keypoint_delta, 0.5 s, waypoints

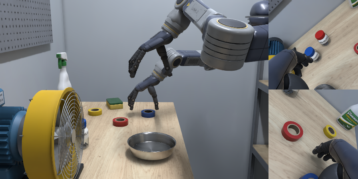R 37 348 1148, -1 100 0, -100 -1 6, 92, tips 15 -7 124, 21 100 126, 4 100 125, -13 100 122, -28 100 105. L 53 158 895, 0 100 0, 100 0 -6, 96, tips 15 12 123, 21 -106 124, 4 -106 125, -13 -107 122, -28 -104 102. Camera 396, 0 23 97, 100 1 0

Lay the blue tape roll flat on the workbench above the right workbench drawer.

R520502520506500500497500501t500500500i500500500m500500500r500501500l500500500 L500500500500500500500500500
